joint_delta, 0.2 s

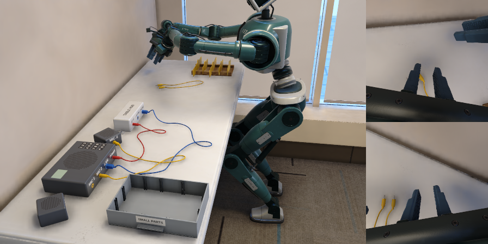R joints 74 27 -55 62 -109 71 -13, 687 -165 878, 45 37 -81, 64 -77 0, 26. L joints 96 8 -96 74 -110 63 50, 609 -58 888, 53 -22 -82, -38 -92 0, 26. Torso joints 268. Base. Camera 19 1839 1525, 21 -86 -46, -98 -21 -4

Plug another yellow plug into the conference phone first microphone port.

L496483481516457532619505 B500500500
